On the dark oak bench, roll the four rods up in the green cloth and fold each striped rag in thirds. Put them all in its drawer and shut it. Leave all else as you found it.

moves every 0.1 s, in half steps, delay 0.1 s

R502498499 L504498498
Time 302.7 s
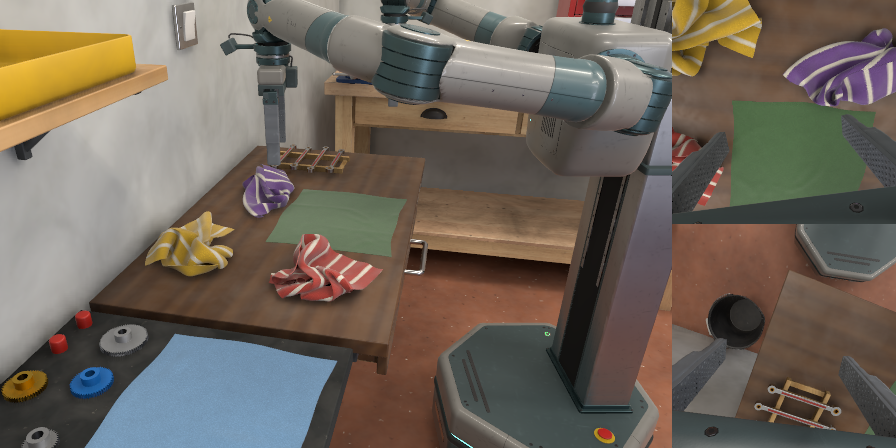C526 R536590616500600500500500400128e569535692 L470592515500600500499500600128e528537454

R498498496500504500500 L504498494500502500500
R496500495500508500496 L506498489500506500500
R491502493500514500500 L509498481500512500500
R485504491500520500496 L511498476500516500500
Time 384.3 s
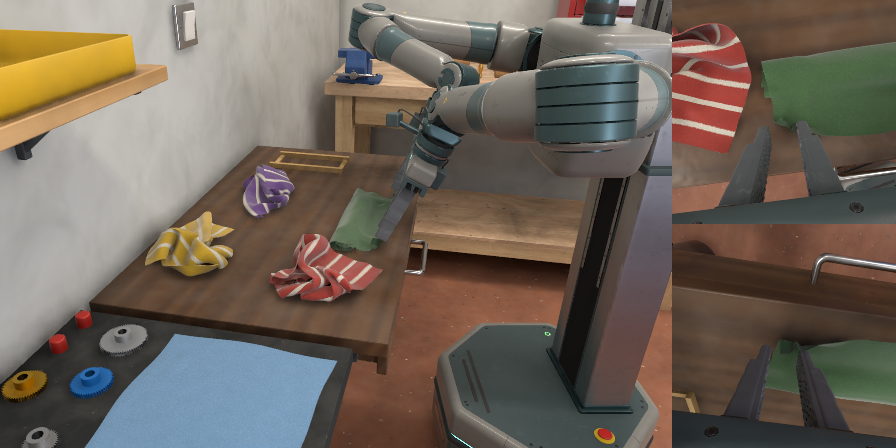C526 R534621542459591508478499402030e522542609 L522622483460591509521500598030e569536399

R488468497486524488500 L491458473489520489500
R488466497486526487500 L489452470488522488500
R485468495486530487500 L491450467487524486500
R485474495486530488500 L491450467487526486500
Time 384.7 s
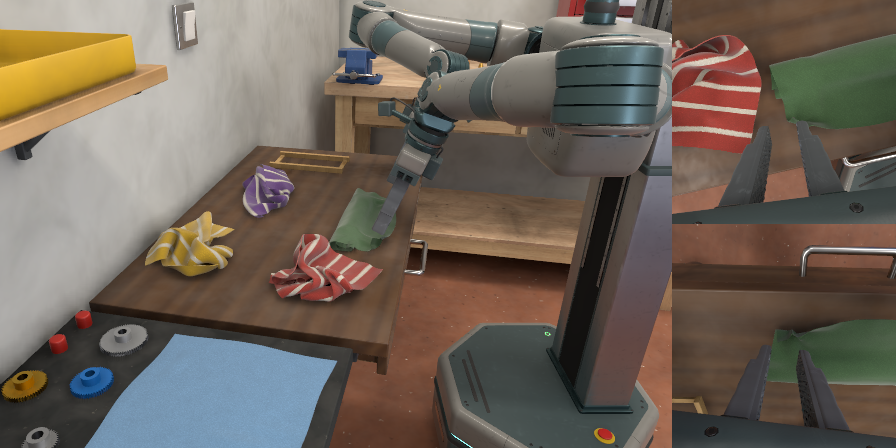C526 R532617541466594507466495406030e522541613 L520616479466594508531504595030e573531397

R484480494487532490500 L489452468488528488500
R485490491489532489500 L490458472489528489500
R485494489489532489506 L489466474489528489500
R483498485490534491500 L491472478490528491500e502482506
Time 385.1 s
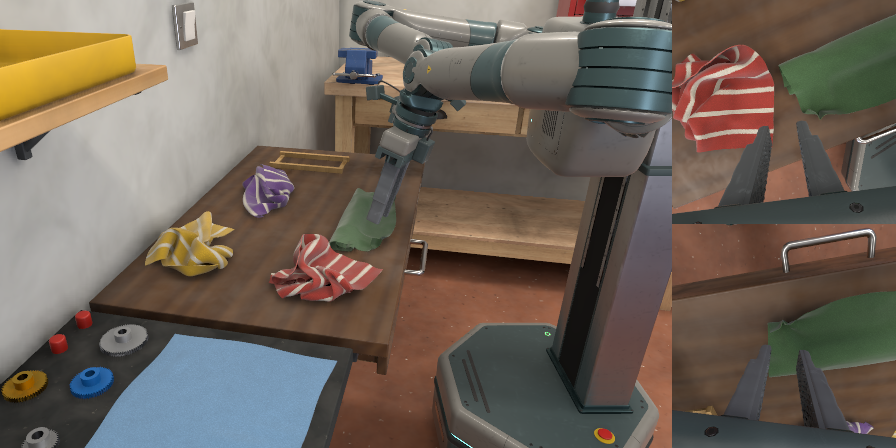C526 R529613540474596506449491414030e522541617 L518608473474596506546507588030e576528396

R482498484488536492500 L491478480490530491500
R483500479488538492500 L492480482490530491500
R482498477490538491506 L490480482492532490500
R479500476490540491500 L490482482492534490500
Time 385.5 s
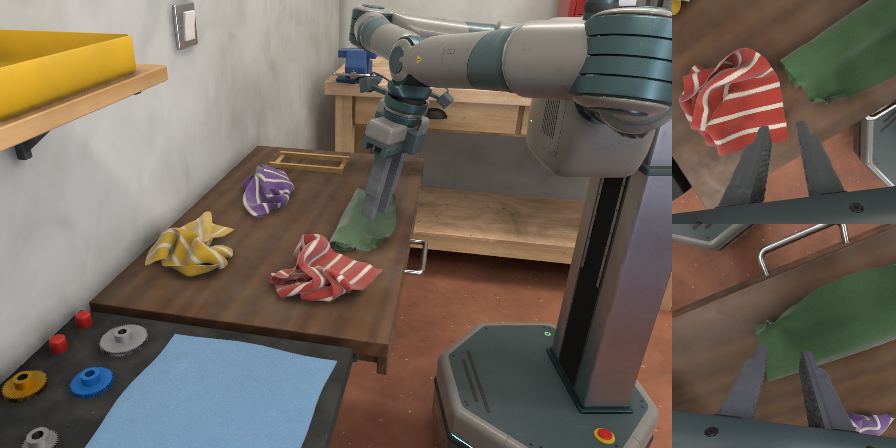C526 R526613537481598504431489429042e522544616 L516604469481598504563509577030e577525397

R478498474492540490500 L490484482492536492500
R478498473492542490500 L490484482492538492500
R479498470492542490507 L489484483492538492500
R479500470492542490500 L489484485492538492500
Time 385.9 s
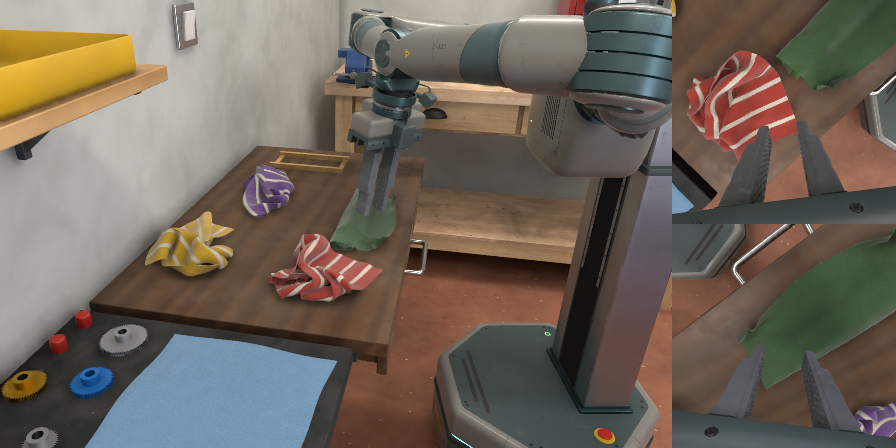C526 R522613532488599503415491448049e522546614 L514601466487599504578508562030e576525397

R479500470492542492500 L489486485493538494500e489492509
R479500470492542492500 L489486485493538494500
R479500472495540493506 L489486485493538494506
R479500472495540493500 L490486487495538493500
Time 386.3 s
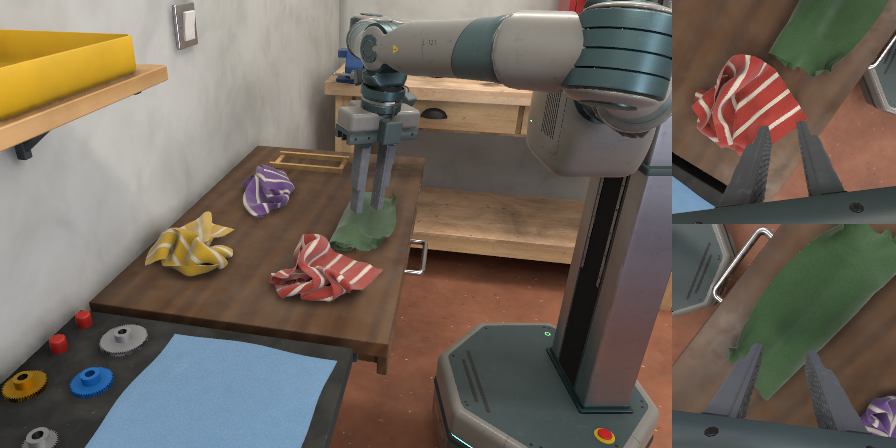C526 R519614527493600502406494467049e521548611 L512600463491600503589507546030e575524398

R482500473495538493500 L491488489495536493500
R483500475496536495500 L491488489497534493500
R484500477498532494509 L492490490498532494500
R484500478498530496500 L494490490498530494500
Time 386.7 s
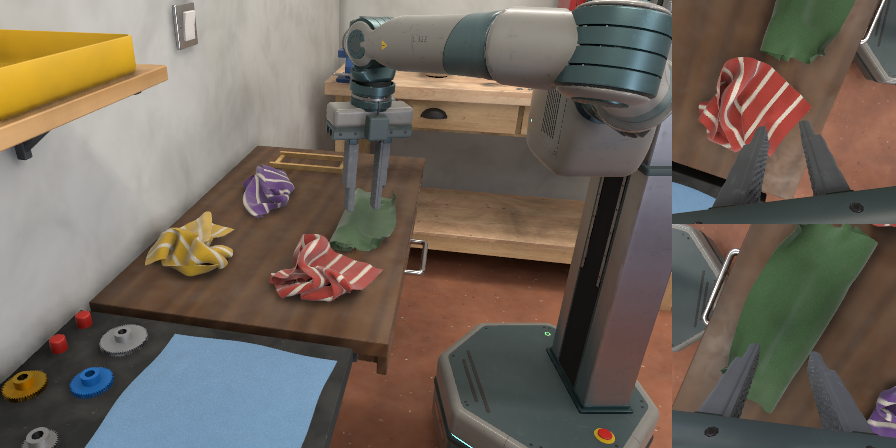C526 R515614522498600501400498492064e521549606 L510598460496600502597503523036e573524400

R488500481498526496500 L494492492498528496500
R489500485499524498500 L495492493498526496500
R491504489498520501500 L496492495498522496500
R492508490498518501500 L496492495498518496500
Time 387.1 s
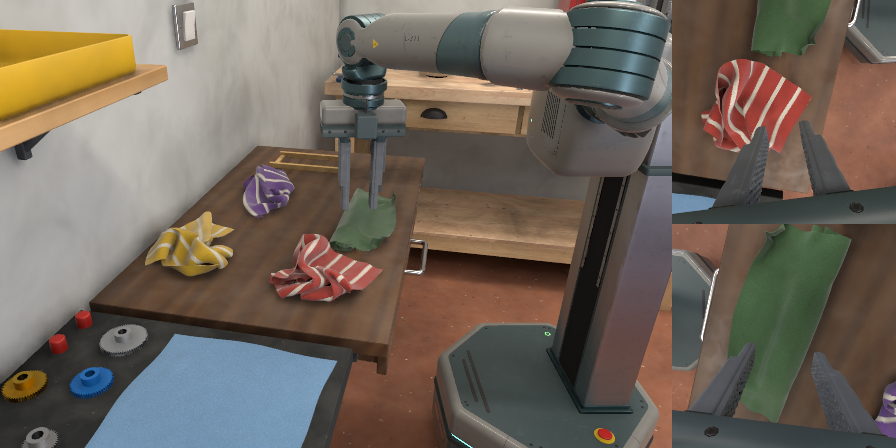C526 R512614519500600501400500507064e521550603 L509597459499600501600501507036e572524400

R494516492498516501500 L498494496498512496500
R494522492500516500500
R495524493500514500500 L500496500498504501500
R496522495500510500500
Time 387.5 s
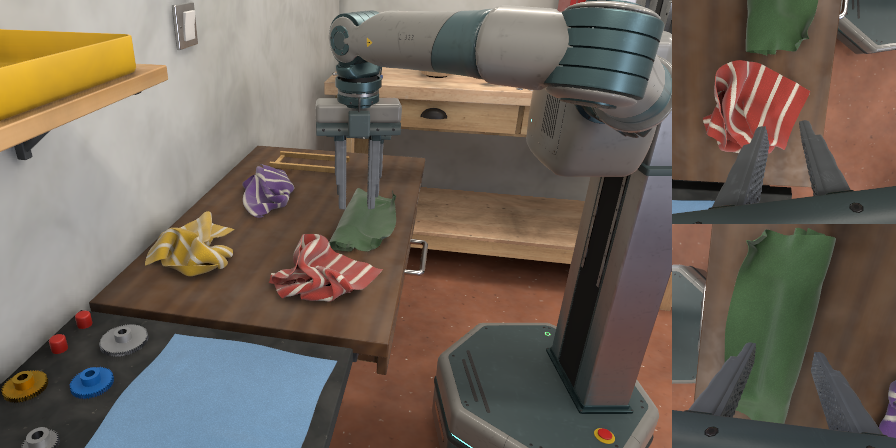C526 R511617517500600500401500517064e521552601 L508596458501600501600499501036e571524401

R497516499500506500500
L503498503
hold
hold
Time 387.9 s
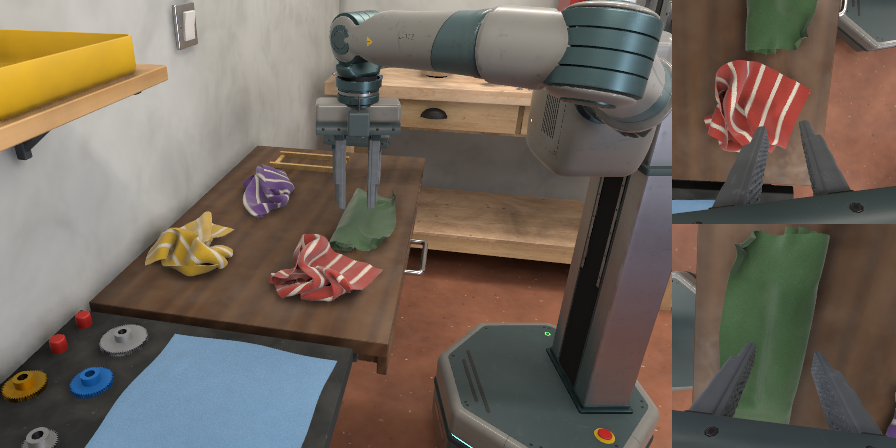C526 R510620516500600500402500520064e521553601 L508596458500600500600500500036e571524401

hold
R501506502
R501514502
R501524502
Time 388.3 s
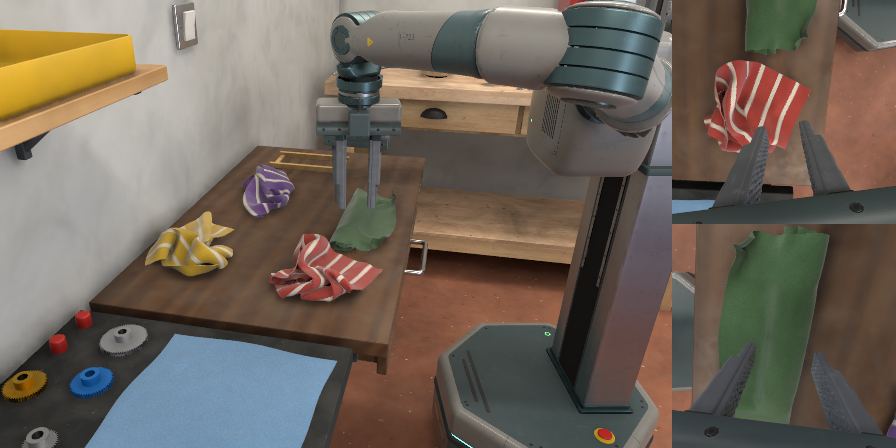C526 R510621516500600500402500520064e521554601 L508596458500600500600500500036e571524401

R501530502
R501534502
R501536502
R501530502
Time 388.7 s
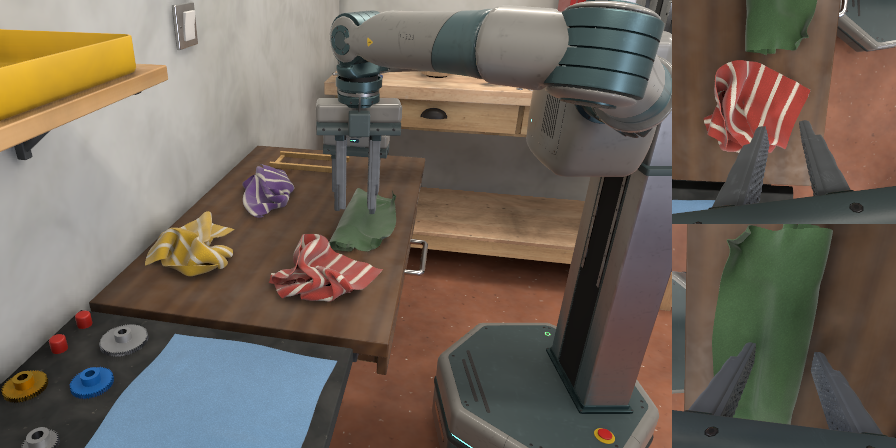C526 R510626516500600500402500520064e521556601 L508596458500600500600500500036e571524401

R501522502
hold
hold
hold
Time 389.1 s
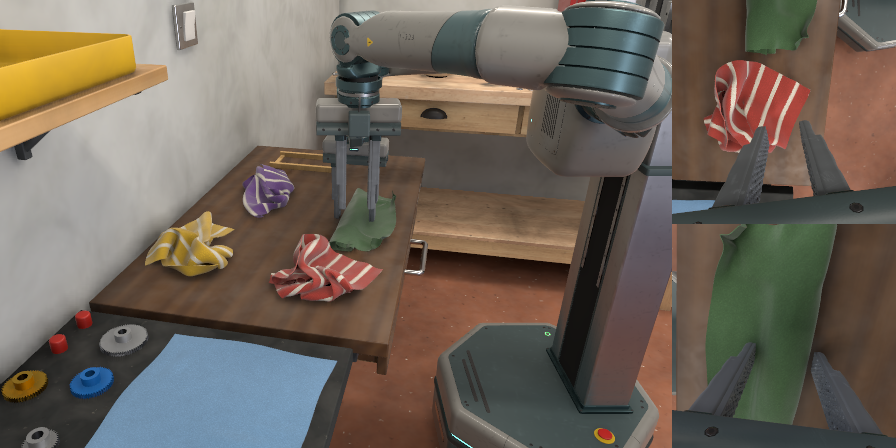C526 R510630516500600500402500520064e521559600 L508596458500600500600500500036e571524401

R502500504500500500494
hold
R501498502
hold
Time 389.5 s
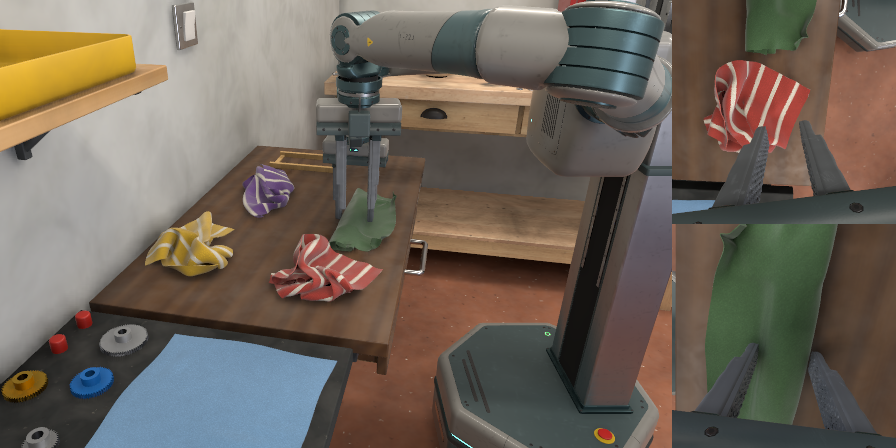C526 R510630516500600500402500520058e521559601 L508596458500600500600500500036e571524401

R503498501498500501494
hold
R501498502
hold
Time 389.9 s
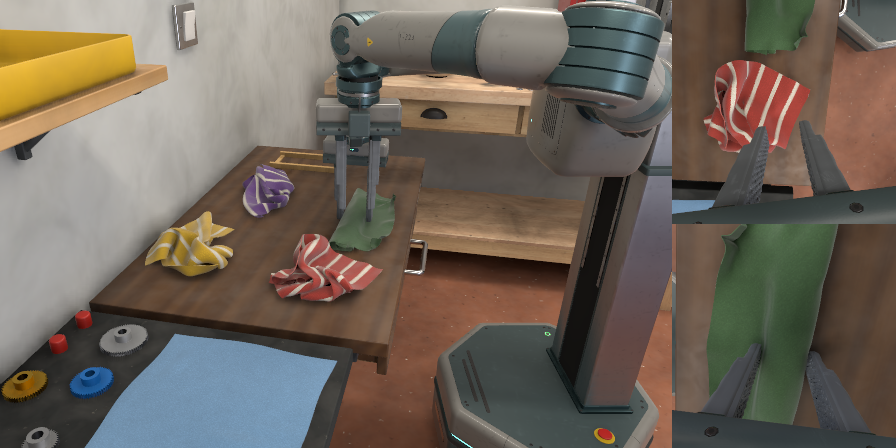C526 R510630516500600500402500520052e521559601 L508596458500600500600500500036e571524401

hold
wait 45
R503498503500500500494
hold
R501498502
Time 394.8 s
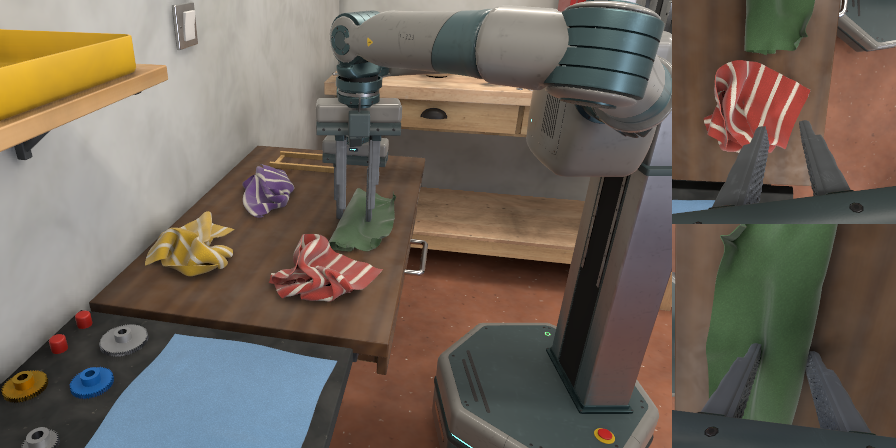C526 R510630516500600500402500520046e521559601 L508596458500600500600500500036e571524401

R501498502500502500497
hold
hold
hold
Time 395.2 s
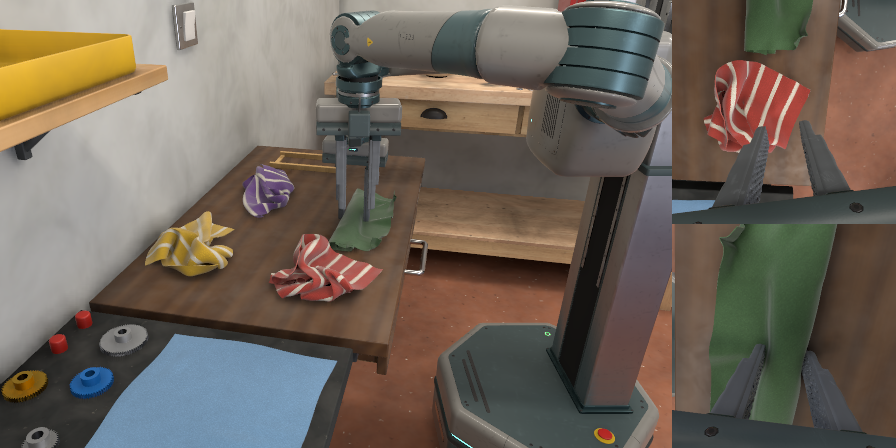C526 R510630516500600500402500521043e521559601 L508596458500600500600500500036e571524401

R501498502501500502496
hold
hold
hold
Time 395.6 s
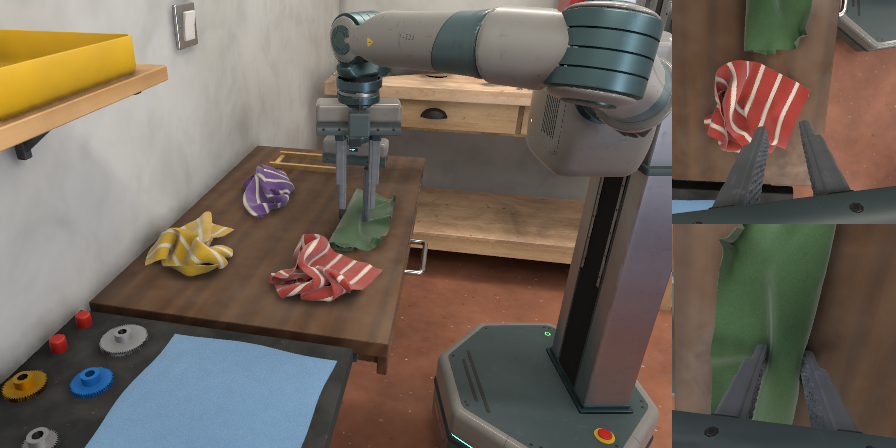C526 R509630516500600500402500521039e521559601 L508596458500600500600500500036e571524401

R501498502500498500494
hold
R501498502500500500497
hold
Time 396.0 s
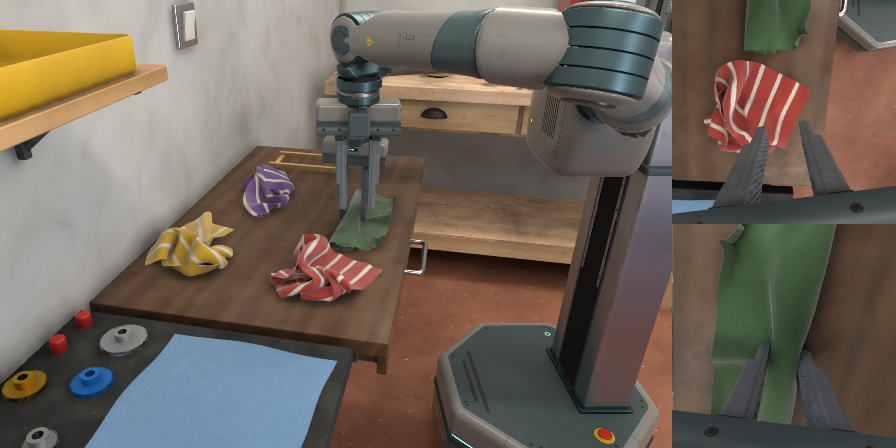C526 R509630516500600500402500520031e521559601 L508596458500600500600500500036e571524401

R503498501500500500496
hold
R503498501500500500490
R503498501500500500490
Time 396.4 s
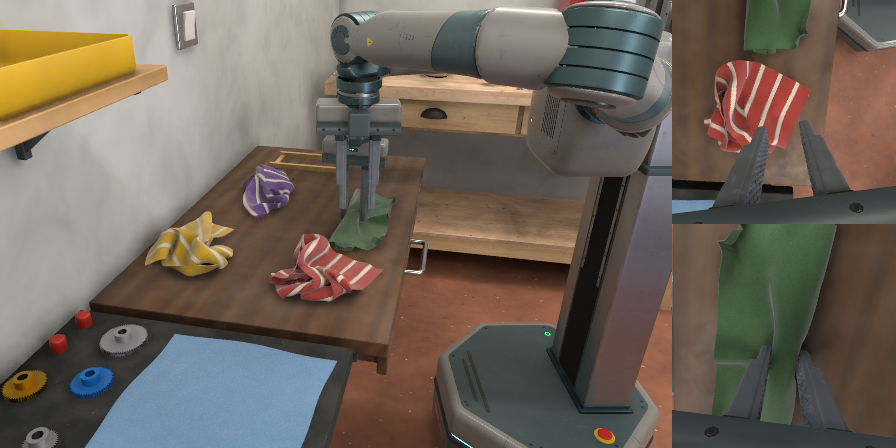C526 R509630516500600500402500520028e521559600 L508596458500600500600500500036e571524401

R501498502500500500490
R501498502498500501490
R502498504498500501490
hold
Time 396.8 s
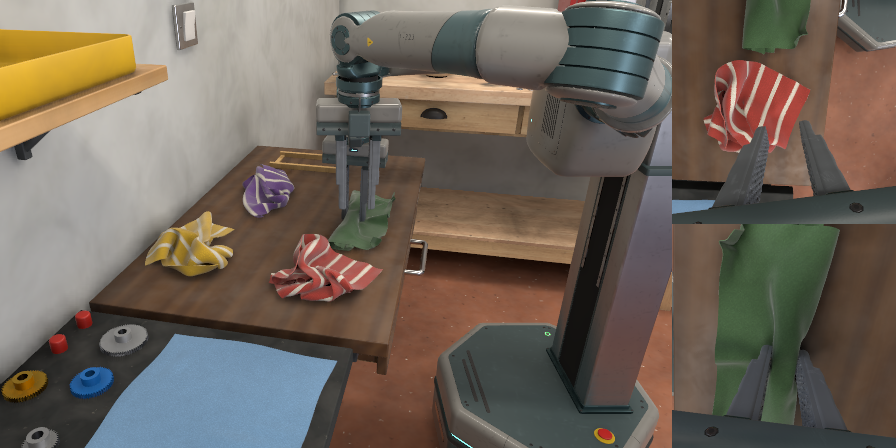C526 R509630516500600500402500520027e521559601 L508596458500600500600500500036e571524401

hold
hold
hold
hold
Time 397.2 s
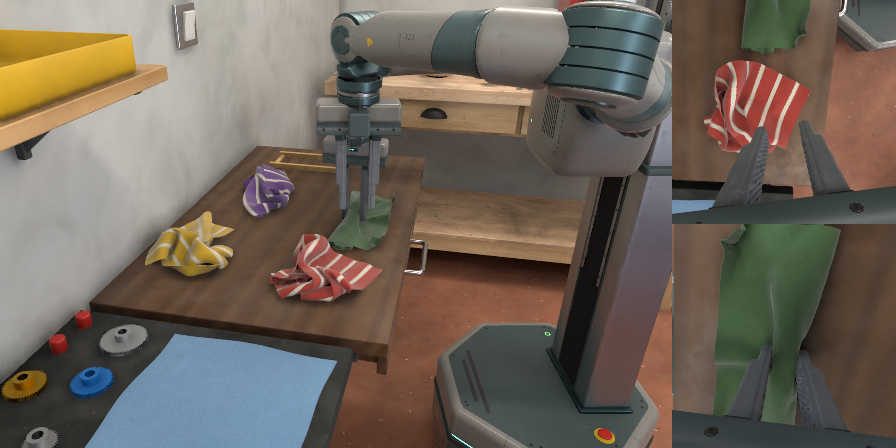C526 R509630517500600500402500520027e521559601 L508596458500600500600500500036e571524401

R501496502500500500500
R503488501
R503478503
R506466504
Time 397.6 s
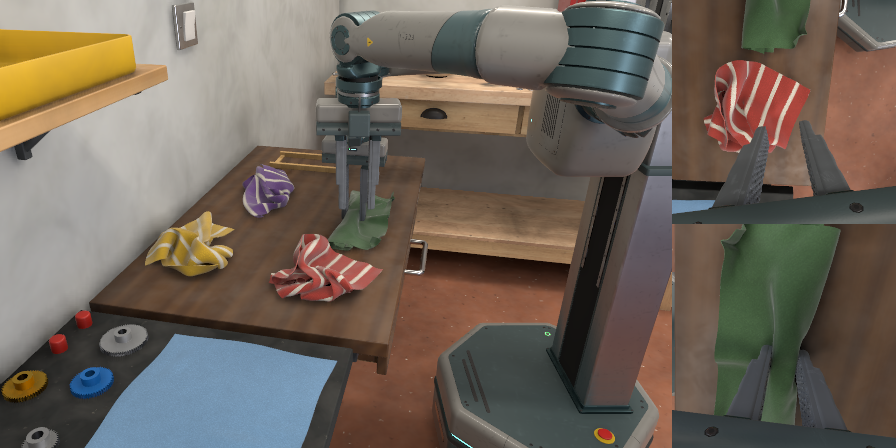C526 R509629517501600500402501520028e521559601 L508596458500600500600500500036e571524401

R509454505
R510446504
R511440506
R511436506
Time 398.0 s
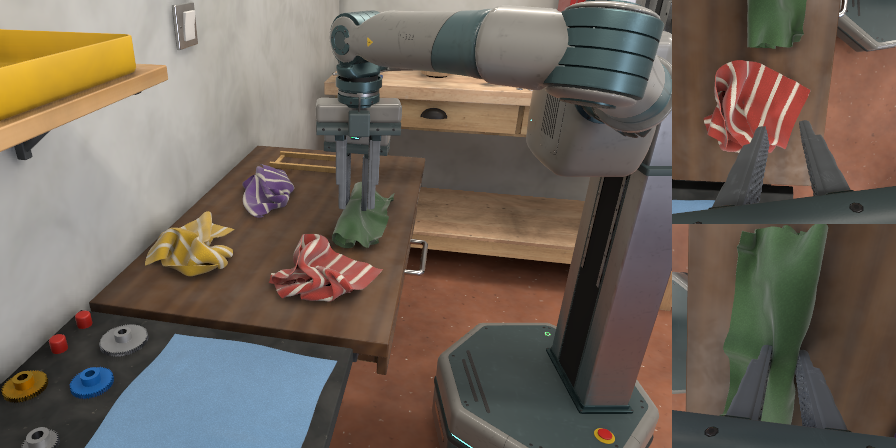C526 R511622517500600500402500520028e521554602 L508596458500600500600500500036e571524401

R510436509
R510442509
R511450511
R509460511
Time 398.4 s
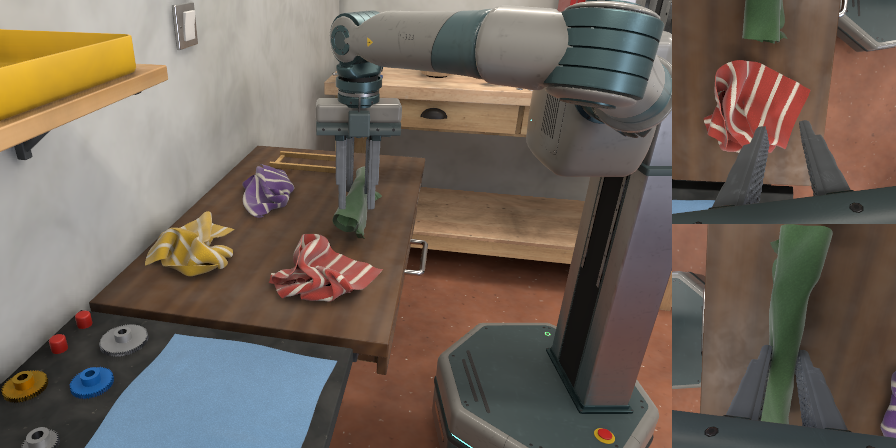C526 R512612518500600500402500520017e521549603 L508596458500600500600500500036e571524401

R507472512500500500491
R507488517500500500490
hold
hold
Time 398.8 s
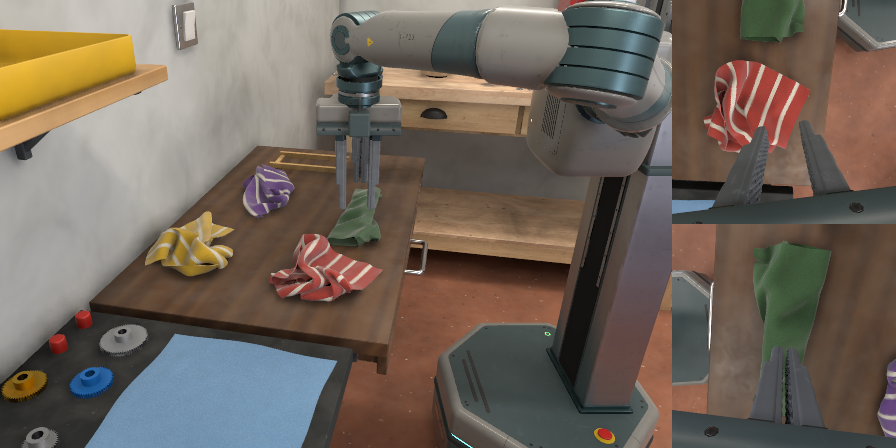C526 R513609520500600500402500520005e521547605 L508596458500600500600500500036e571524401

R502498506
hold
R503498501
R503498501
R503498503500496500500 L504498505500496500500
R506500508500490500500 L506500508500492500500
R510500513500484500500 L507502512500488500500
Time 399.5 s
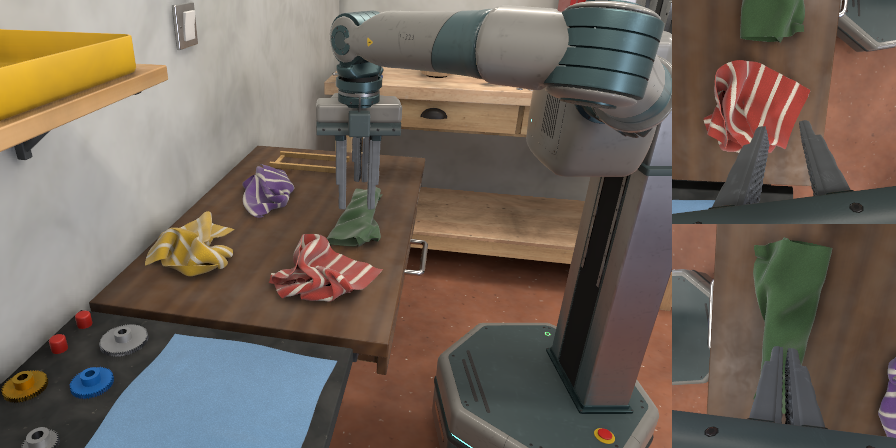C526 R513609521500600500402500519005e521547606 L508596458500600500600500501036e571524401

R513500516500480500506 L507504517500484500500
R514500518500474500500 L509504520500480500500
R515500520500472500500 L511506521500476500500
R516500523500468500500 L512506523500474500500
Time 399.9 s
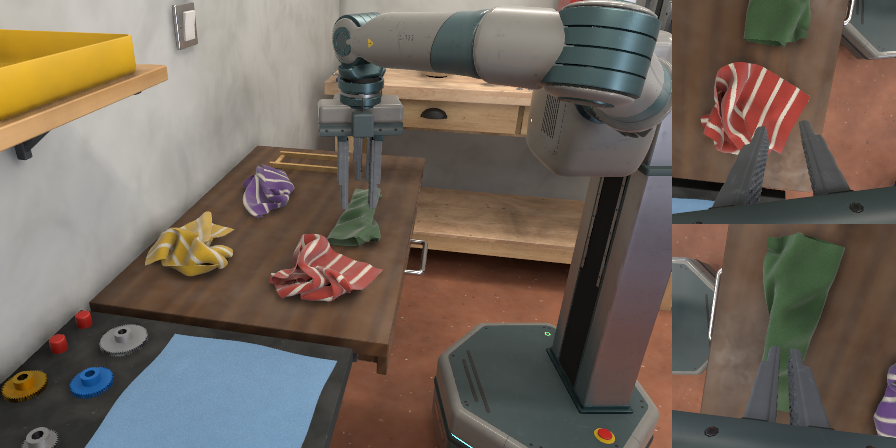C526 R515610523500600500400500507011e521547608 L509597461500600500599500511036e570524401

R520502526500464500500 L513508525500472500500
R521502528500462500500 L514508529500468500500
R521502530500458500504 L515508531500466500500
R521502530500458500500 L516508532500466500500e487490514
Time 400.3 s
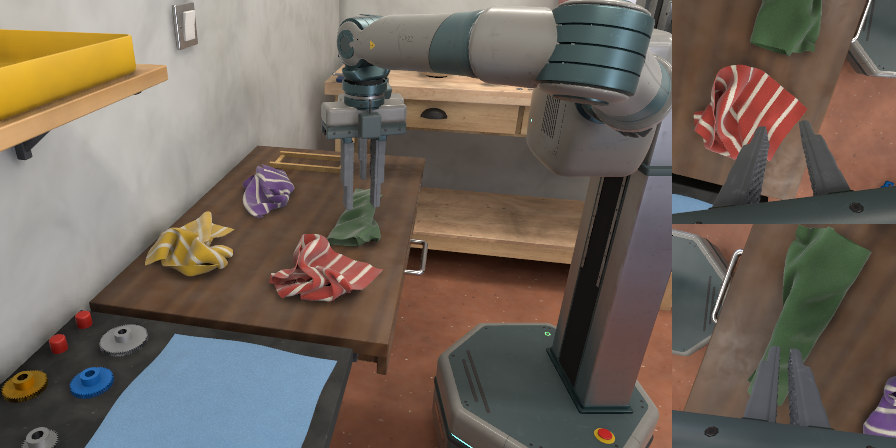C526 R518610527500600500401500487013e521548613 L511599465500600500596500527036e569524403

R523502529500456500500 L516510532500464500500e485486517
R524502531500454500500 L516510532500464500500e485488517
R524502531500452500500 L516510532500462500494
R524504531500452500500 L517512534500462500500
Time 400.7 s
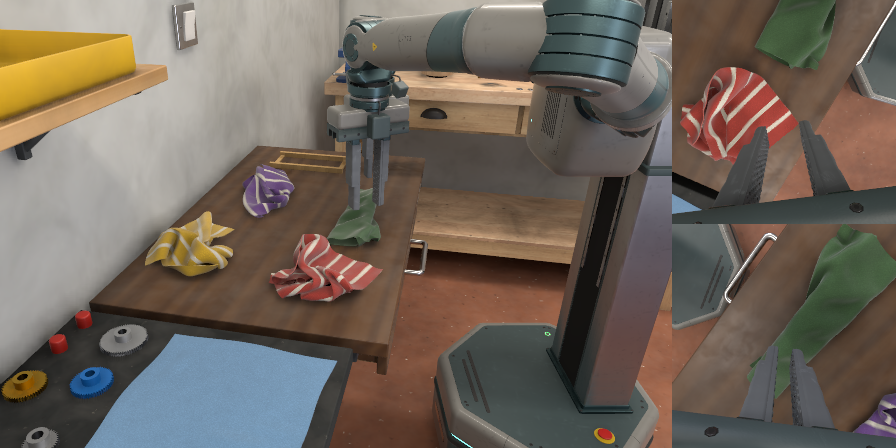C526 R521611532500600500408499462015e522549617 L514601470500600500589500546034e567521405

R524504531500452500505 L517512534500460500500
R522504532502454499500 L517514534500460500500
R521504530502454499500 L517514534500460500500
R521504528502454499500 L517514534500462500500
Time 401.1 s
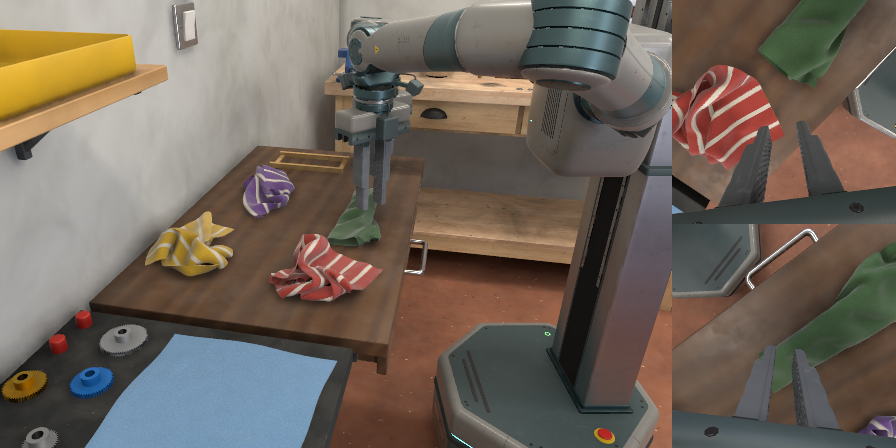C526 R524612536500600500420499441020e522550621 L515603474500600500577500563030e565521407

R521504528500456500500 L516514532500462500500
R519506525500458500500 L516516532500464500500
R518506523500458500507 L515516531500464500500e481492521
R517506519500460500500 L514518529500466500500
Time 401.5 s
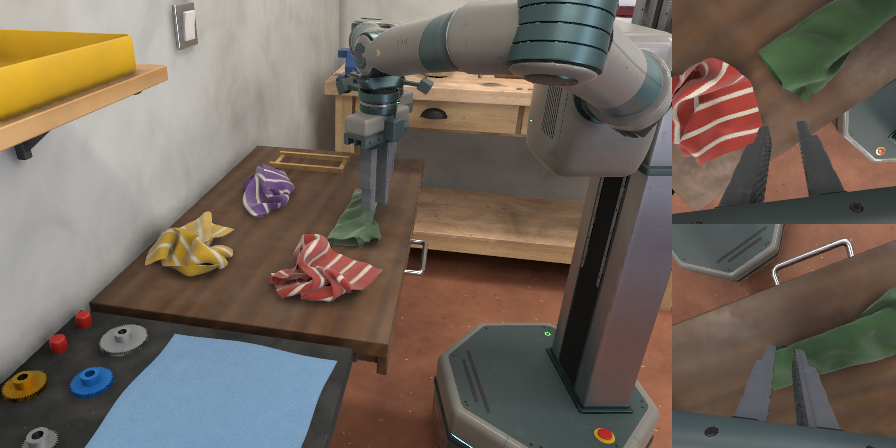C526 R527613541499600500440500420022e523552626 L518606480500600500560500580030e561520410

R514506518500464500500 L512518528500468500500
R513506514500468500500 L512518528500470500500
R509506511500470500500 L511518526500472500500
R506510508500474500500 L510522524500474500500
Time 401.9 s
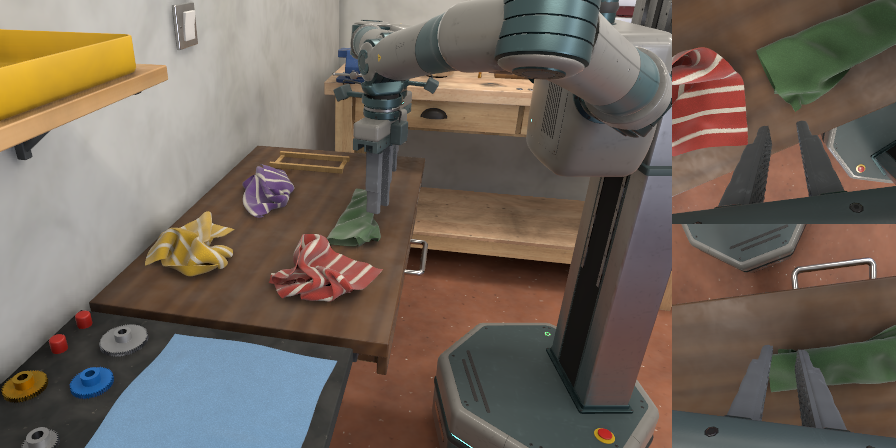C526 R529614543500600500458500409027e523553628 L520609485500600500544500590030e558519413

R505512507500476500500 L511526521500474500500
R504518505500478500500 L509532520500476500500
R504520505500478500500 L508536518500478500500
R503520503500482500500 L507536517500480500500e480510515
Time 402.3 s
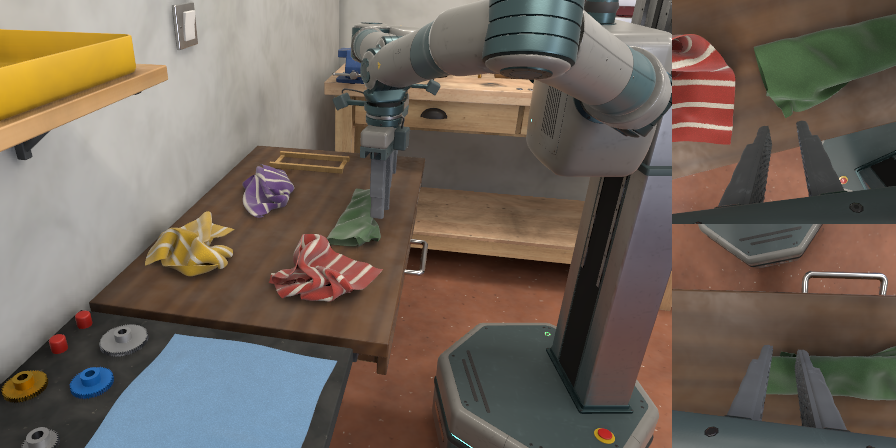C526 R530617544500600500471500404027e523556629 L521614488500600500530500595030e555520416

R503518503500484500500 L506532515500484500500
R503512503 L505520511501488502500
L505510507
L503502503
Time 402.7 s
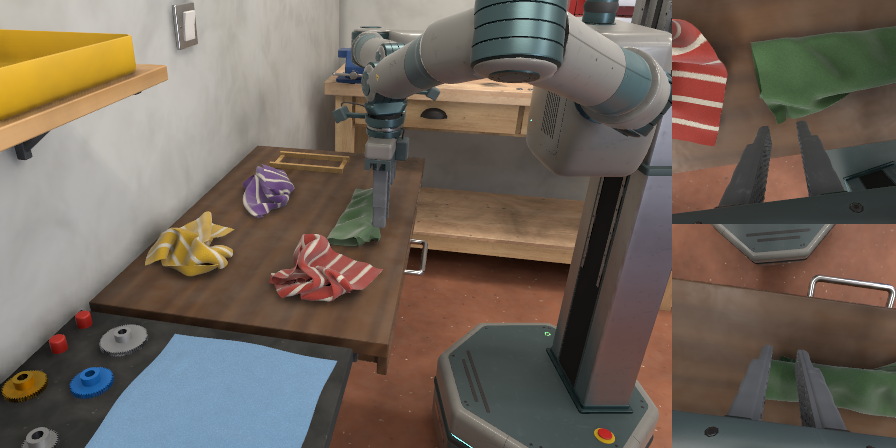C526 R530620545500600500479500402027e523557629 L522619490501600500522500598030e553521417

L503498501500500500500
hold
hold
R500504500 L501504502
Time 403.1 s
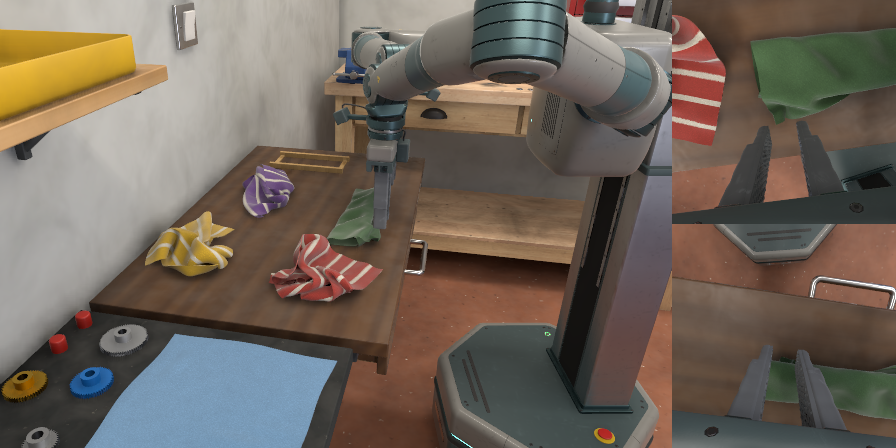C526 R530620545500600500479500402027e523557629 L522620490500600500521500598030e553521417

R497512499 L502512504
R497522499 L500522504
R495528498 L500528504
R493532499 L498532505
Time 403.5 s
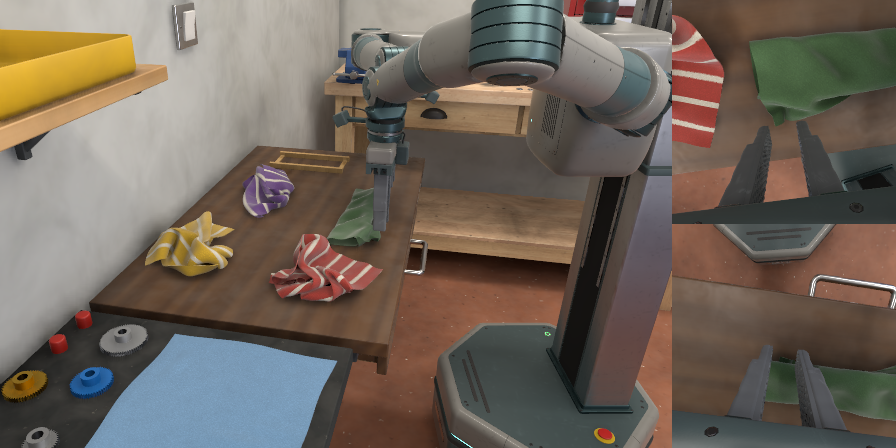C526 R530622544500600500479500402027e523559629 L522622490500600500521500598030e552522418

R492534497 L499534507
R493534499 L499534507
R495530498500500500496 L500530506500500500496
R496524500 L500524504
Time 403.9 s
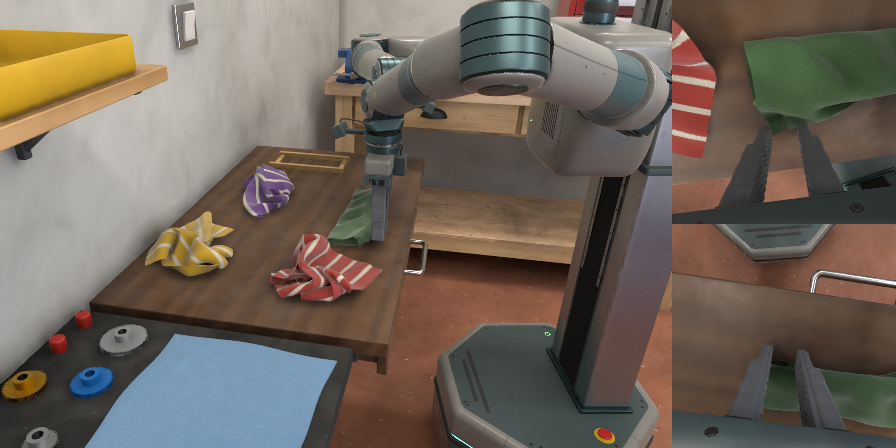C526 R528628544500600500479500402026e523563628 L521628491500600500521500598027e550526419

R497518499 L502518504
hold
hold
R501502502500500500495 L501502502500500500496
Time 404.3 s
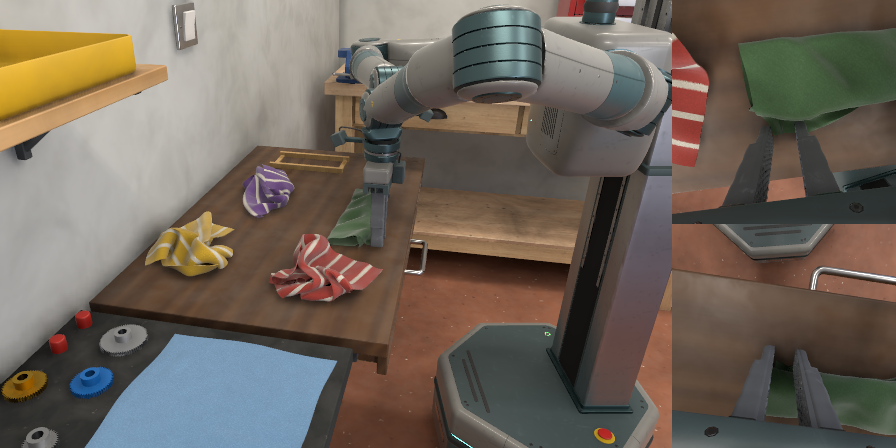C526 R527631543500600500479500402023e523565628 L521631491501600500521500598026e549528420

hold
R501502502500500500496 L501502502500500500496
hold
hold
